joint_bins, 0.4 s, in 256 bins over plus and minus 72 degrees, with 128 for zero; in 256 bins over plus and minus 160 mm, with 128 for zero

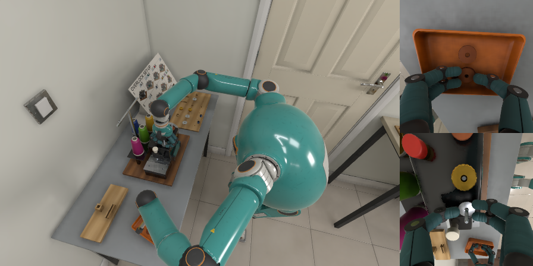R joints 121 25 -71 78 92 -95 -104, 494 89 147, 1 -1 -100, -100 -7 -1, 19, tips 0 -20 129, 12 17 130, -12 17 130. L joints 76 101 -68 118 -91 65 25, 413 398 10, 1 0 -100, 97 -23 1, 19, tips 0 20 130, 12 -16 131, -12 -16 131. Torso joints 369. Base. Camera 179 618 918, 17 -64 -75, -95 -30 4

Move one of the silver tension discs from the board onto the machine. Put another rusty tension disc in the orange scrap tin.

128 128 128 128 128 128 128 40 128 125 129 128 131 129 128 131 129 128 128 128 128 128 128 128 39 128 136 132 128 123 130 128 123 130 128 128 128 128
